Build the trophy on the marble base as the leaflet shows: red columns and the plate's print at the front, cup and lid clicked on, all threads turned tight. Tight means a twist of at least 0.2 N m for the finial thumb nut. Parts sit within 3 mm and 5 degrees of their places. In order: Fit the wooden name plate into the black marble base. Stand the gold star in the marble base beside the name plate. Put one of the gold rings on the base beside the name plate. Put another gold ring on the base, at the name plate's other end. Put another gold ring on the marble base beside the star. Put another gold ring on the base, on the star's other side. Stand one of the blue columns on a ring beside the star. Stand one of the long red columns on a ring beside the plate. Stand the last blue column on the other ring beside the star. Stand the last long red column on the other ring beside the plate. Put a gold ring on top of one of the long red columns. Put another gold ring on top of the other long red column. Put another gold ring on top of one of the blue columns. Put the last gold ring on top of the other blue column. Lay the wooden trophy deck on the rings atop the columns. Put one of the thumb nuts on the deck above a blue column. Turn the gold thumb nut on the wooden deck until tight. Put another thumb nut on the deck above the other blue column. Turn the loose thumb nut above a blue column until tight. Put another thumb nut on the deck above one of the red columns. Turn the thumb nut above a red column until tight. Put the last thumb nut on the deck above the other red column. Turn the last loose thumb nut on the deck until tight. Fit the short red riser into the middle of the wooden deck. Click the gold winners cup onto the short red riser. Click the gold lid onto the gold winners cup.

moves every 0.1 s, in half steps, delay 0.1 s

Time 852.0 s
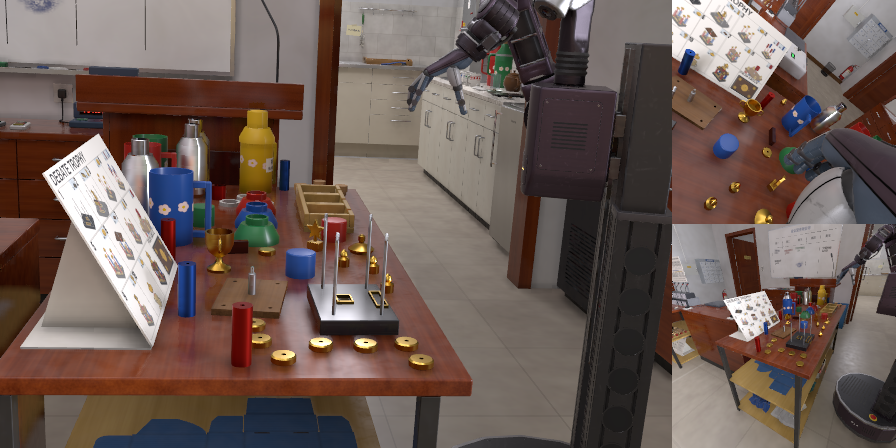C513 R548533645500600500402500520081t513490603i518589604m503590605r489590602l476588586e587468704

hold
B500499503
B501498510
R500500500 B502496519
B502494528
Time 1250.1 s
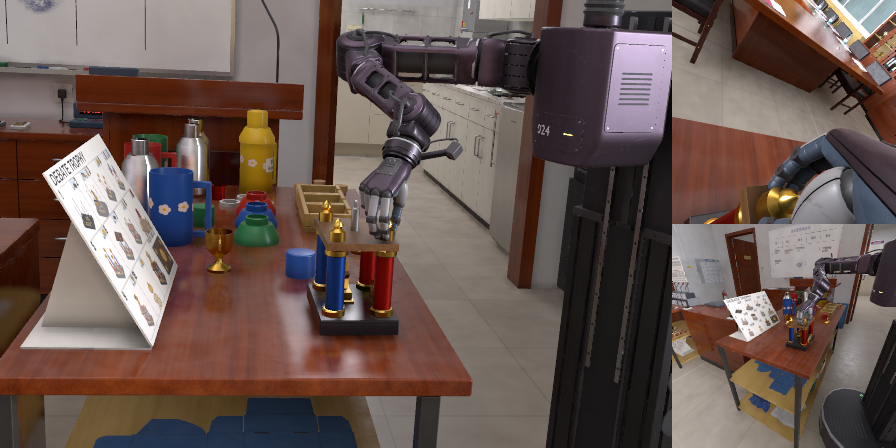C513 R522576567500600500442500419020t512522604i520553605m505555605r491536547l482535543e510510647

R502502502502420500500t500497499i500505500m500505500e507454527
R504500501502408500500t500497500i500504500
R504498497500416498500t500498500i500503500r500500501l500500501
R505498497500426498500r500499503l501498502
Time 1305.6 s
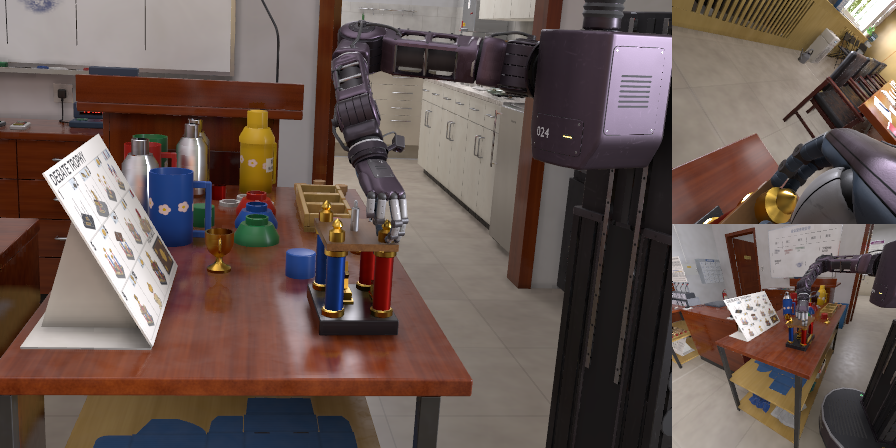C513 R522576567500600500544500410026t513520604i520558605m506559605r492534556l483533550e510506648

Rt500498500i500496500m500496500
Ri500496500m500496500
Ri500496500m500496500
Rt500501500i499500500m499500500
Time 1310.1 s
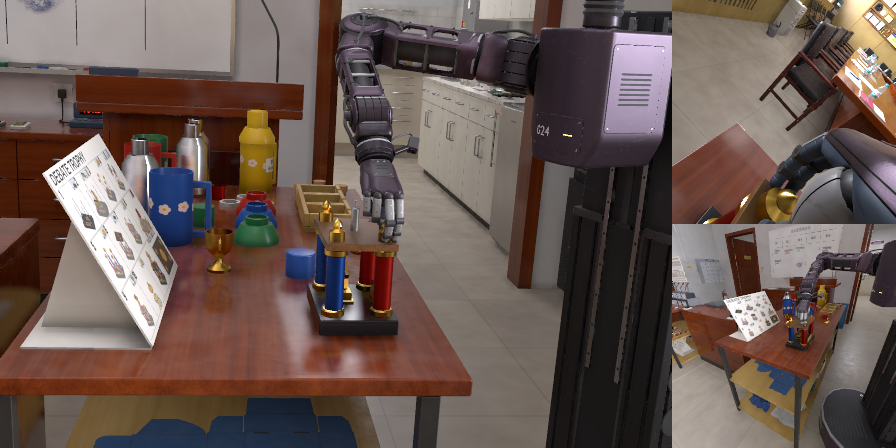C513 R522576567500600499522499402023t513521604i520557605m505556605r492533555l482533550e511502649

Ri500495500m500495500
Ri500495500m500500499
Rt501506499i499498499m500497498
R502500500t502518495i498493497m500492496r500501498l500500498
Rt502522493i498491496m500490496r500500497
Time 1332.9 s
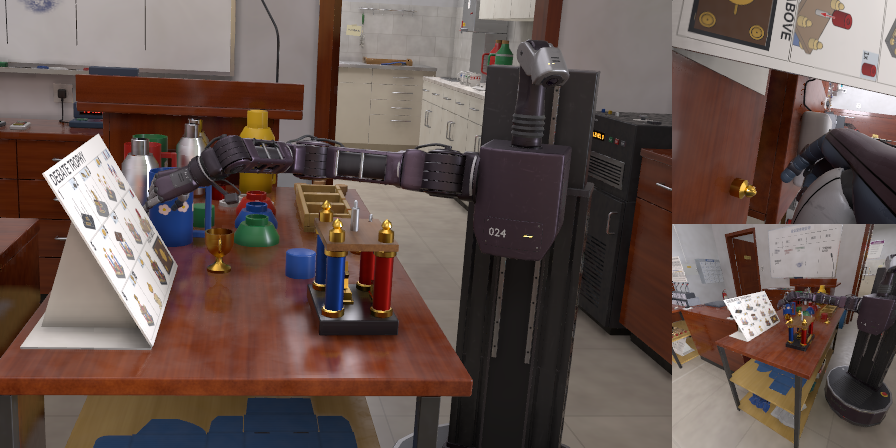C513 R408595666454567559422500438035t513505604i513571605m505536562r492534555l482533550e488571709

R447520502t500504500i500495500
R448520506t500504500
R449520508t500504500i500498500
R452520514t500504500
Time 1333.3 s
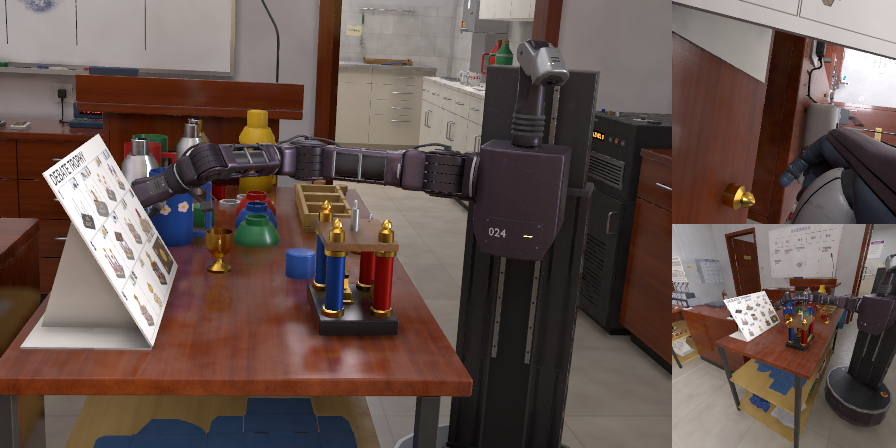C513 R397599667455567560420501440028t513510604i513566605m505536562r492534555l482533550e485570700

R455520519t500506499i500493499m500500499
R458520525t500502500i500499500m500501500
R464518523
R476510515m500500501
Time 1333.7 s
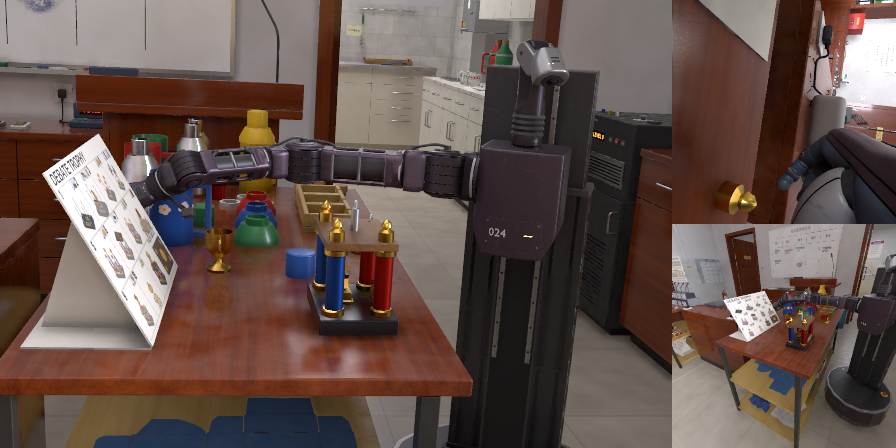C513 R387604671455567560420501439023t513514604i513563605m505537562r492534555l482533550e483570693

R493502505
hold
hold
hold
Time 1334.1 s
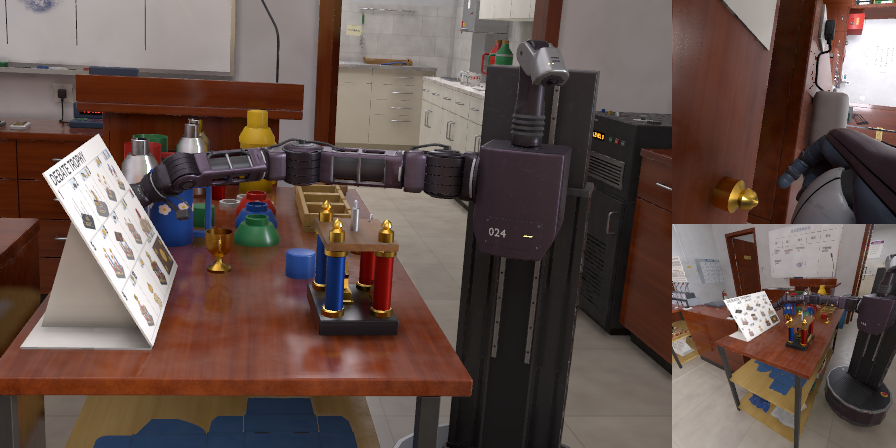C513 R385605672455567559421500439024t513514604i513564605m505536563r492534555l482533550e483570690

hold
hold
R504498501
hold
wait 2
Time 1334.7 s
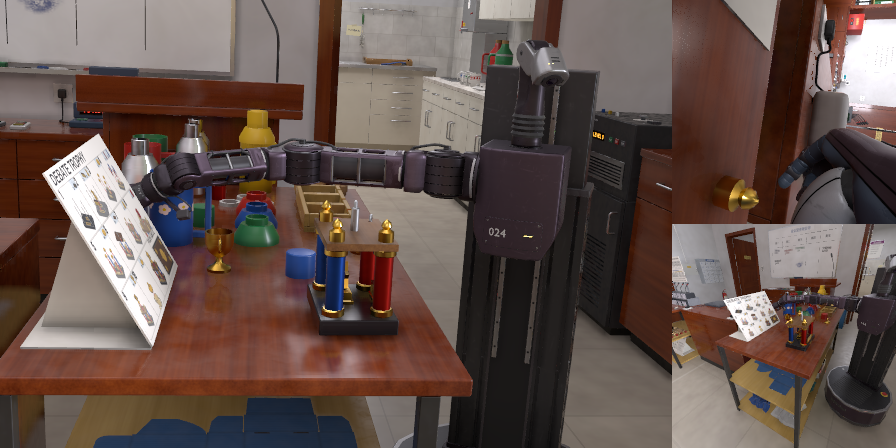C513 R385605672455567559421500439024t513514604i513564605m505536563r492534555l482533550e483570690

R502522502
R502546502500502500500
R502550500
R502538500
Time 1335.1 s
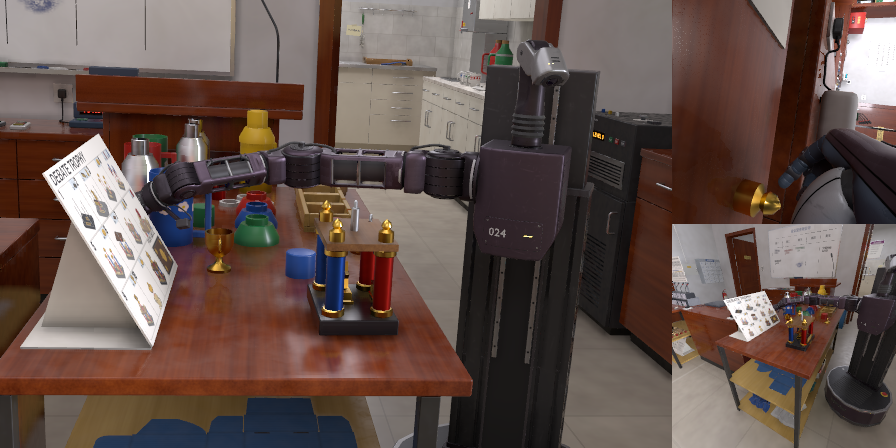C513 R385611673455567560420500440024t513514604i513564605m505536563r492534555l482533550e483572689

R502520500
hold
R504498499
Rt500505500i500495500
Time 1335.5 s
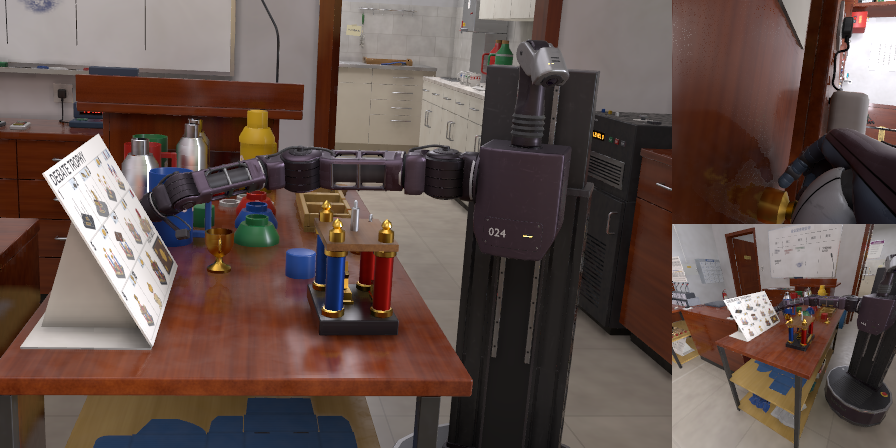C513 R384615672455567560420500440024t513514604i513564605m505536563r492534555l482533550e483573688

hold
Rt500505500i500495500
Rt500505500i500495500
Rt500504500i500495500
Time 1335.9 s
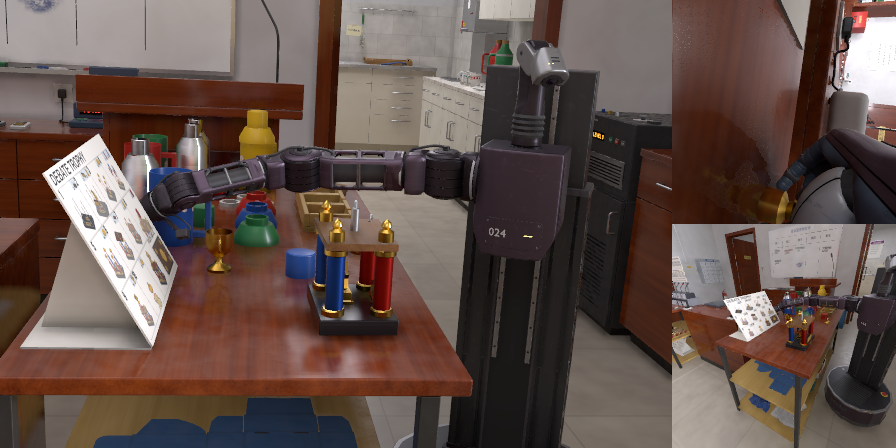C513 R385615673455567560420500440017t513518605i513560605m505536563r492534555l482533550e483573688

Rt500504500i500495500
Rt500505500i500494500
Rt500502499i500497499
Rt501506498i501493498m500500498r500500499l501500499
Rt501511497i501489496m500500497r500500497l501500498
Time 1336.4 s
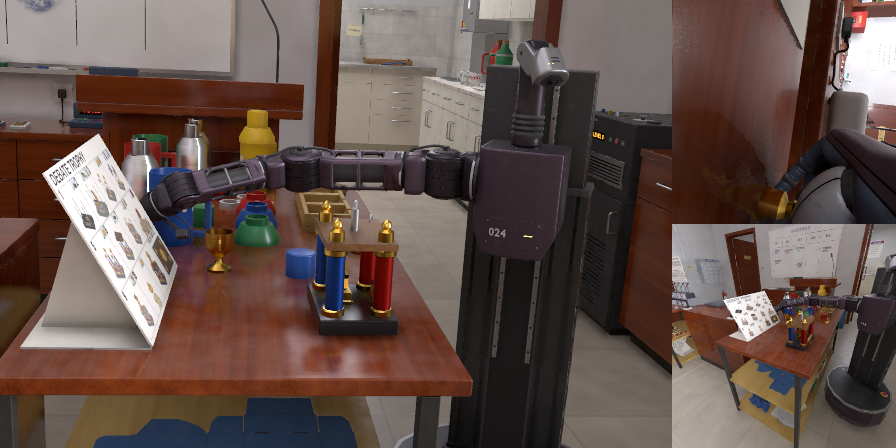C513 R385615673455567560420500440012t513522605i513555606m505536563r492534555l482533550e483573688

Rt501513497i501489497
Ri502489497m500500497l501500498
Ri502489497r500500498l500500498
Rm500500497r500500498
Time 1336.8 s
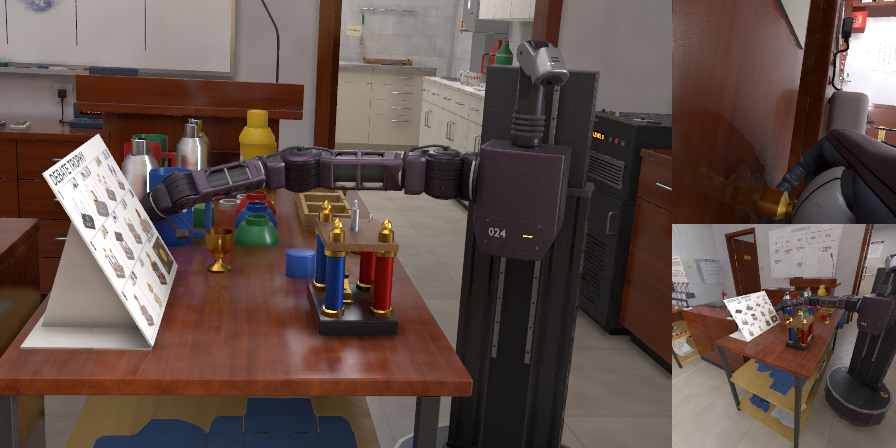C513 R385615673455567560420500440010t513523604i513554605m505537559r492534552l483533548e483573688

Ri501488496r500500498l500500498
Rm500500497r500500498
R504496499
R504490499m500500498r500501498l500501498
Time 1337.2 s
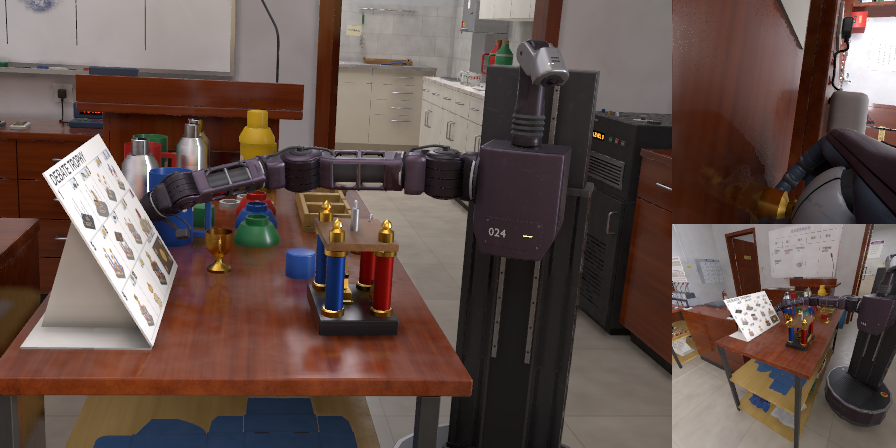C513 R385615673455567560420500440010t513522604i513554605m505537556r492534550l482533545e483573688

R504480499
R504468499m500501498r500501498
R511458494
R526450485
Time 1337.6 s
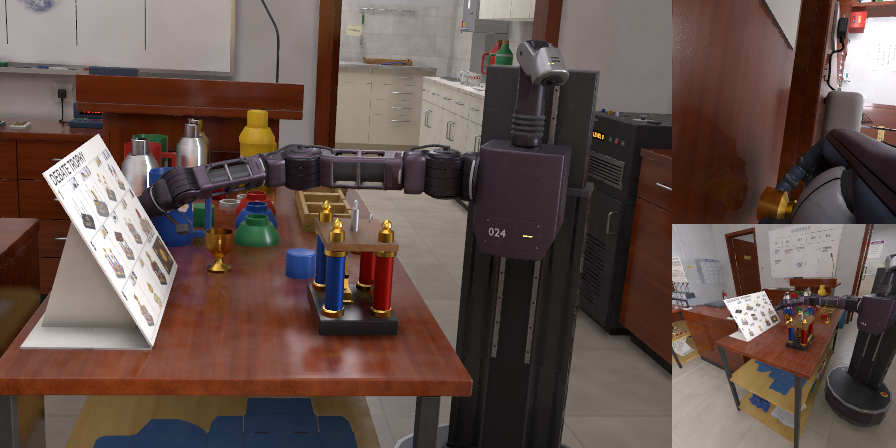C513 R385612672455567560420500440010t513522604i513554605m505537554r492535548l482534544e483572689

R544448477
R562452471
R575460475
R580468484500498500500
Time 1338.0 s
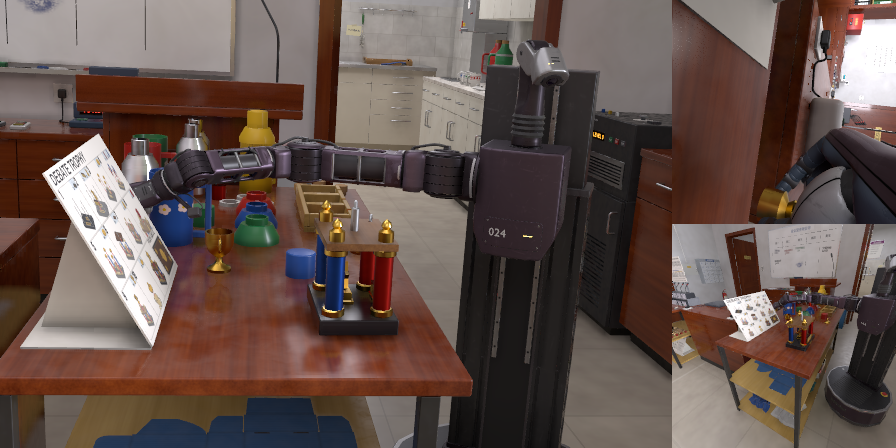C513 R393602668455567559420500440011t513522604i513554605m505538553r492535547l482534543e484570697

R584472491500494500500e520512559
R589476497500486500500
R589480499502474498500
R590482502502464498500e541524571
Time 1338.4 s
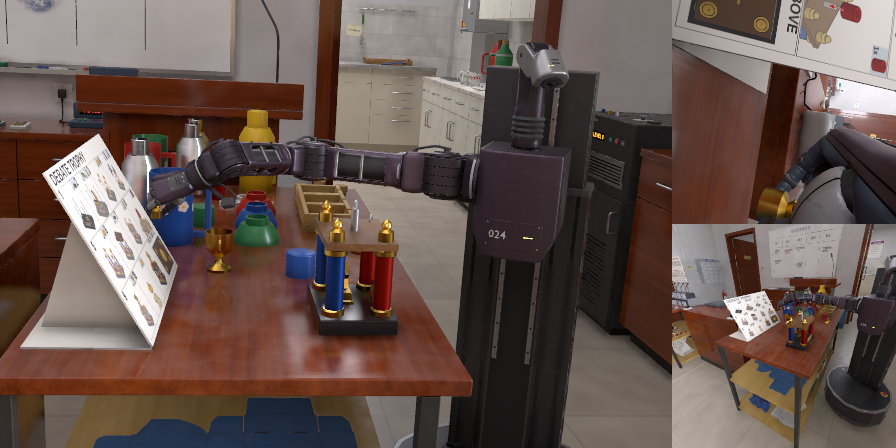C513 R410595666451566557424499435011t513522604i513554605m505538553r492535547l482534543e488572710

R592484502500456498500e548532576
R590486502500452498500e554530575
R572490502502460498500e543520555
R537494501
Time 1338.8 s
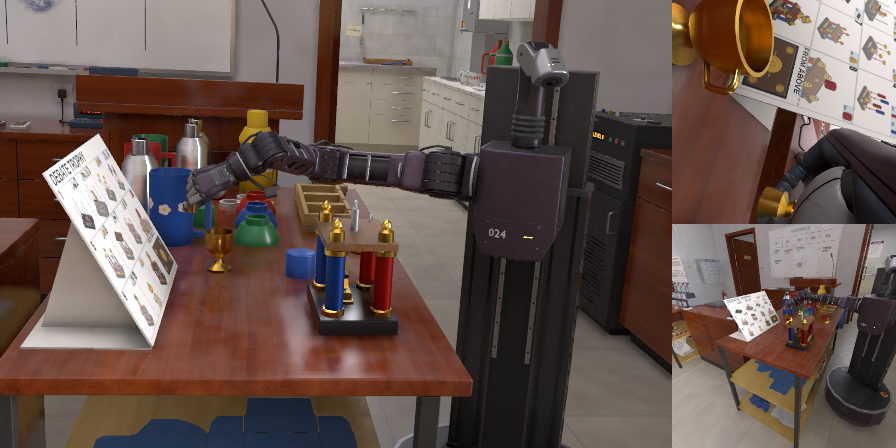C513 R428592666437566540447500416011t513522604i513554605m505538553r492535547l482534543e498577726

R510500498500494498500
hold
hold
Rt500512497r500501499l500501499
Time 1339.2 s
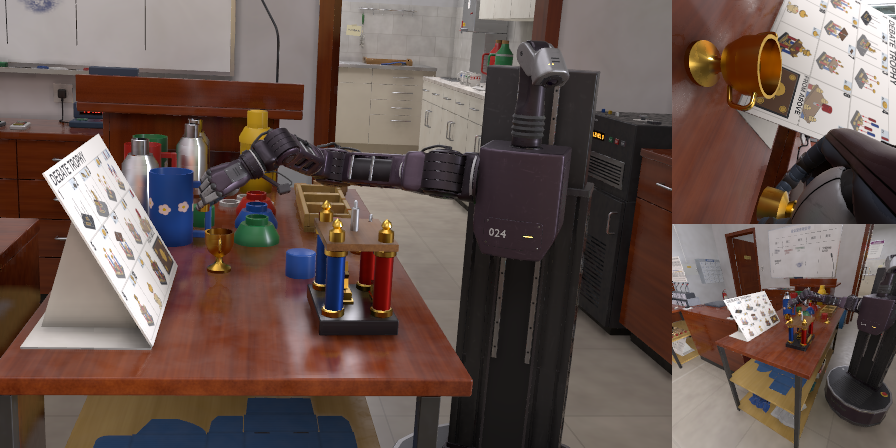C513 R433591667433566534455500411011t513522604i513554605m505538553r492535547l482534543e501578730

hold
R499500496
hold
R500500498
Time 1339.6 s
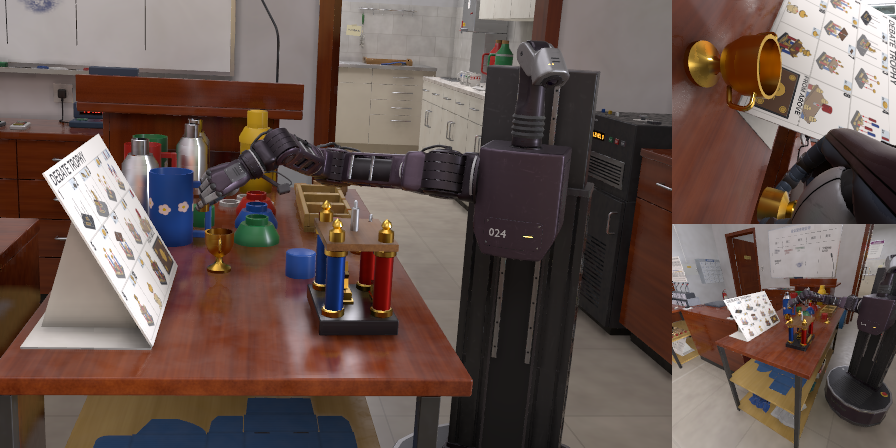C513 R433591666434567534455500411011t512522604i513554605m505538553r492536547l482535543e500578729

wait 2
R502500498
hold
R502494498
R502482500e500484500
R502468500e500468500
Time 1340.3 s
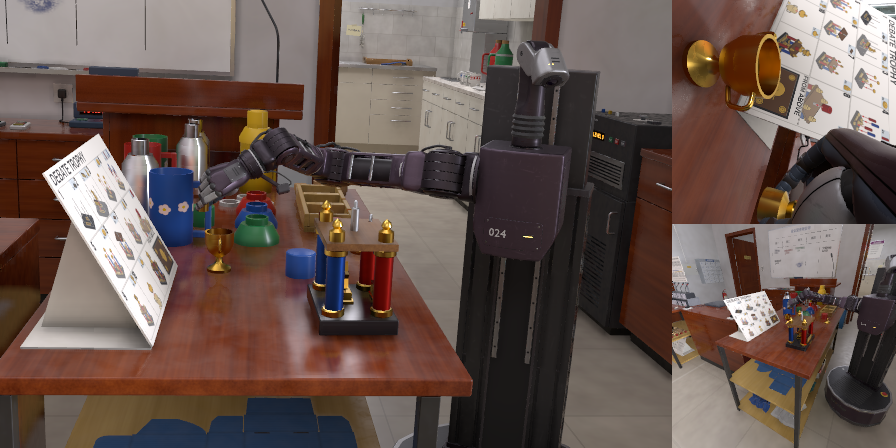C513 R433591666434567534455500411011t512522604i513554605m505538553r492536547l482535543e500578729

R502456500e500460500
R502448498e497460496
R502448498e497456496
R502456498e500458500
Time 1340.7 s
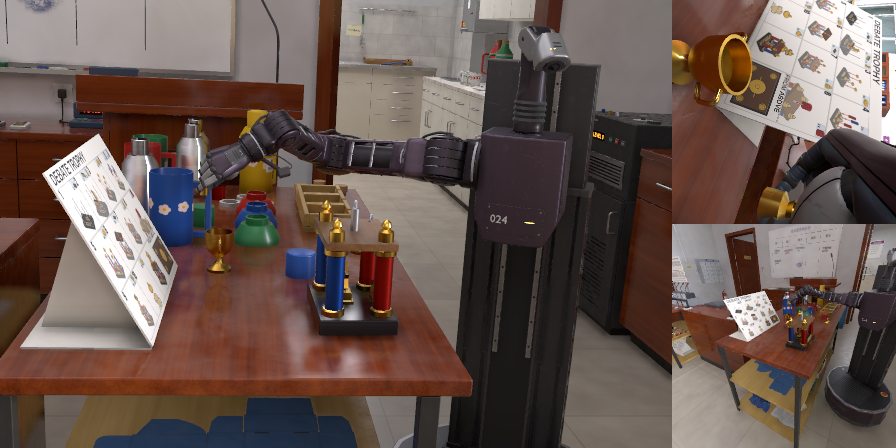C513 R433581666434567534455500411011t512522604i513554605m505538553r492536547l482535543e500571729

R502458500e500456500
R502462500e500462500
R502466498e500466500
R502462498e500464500
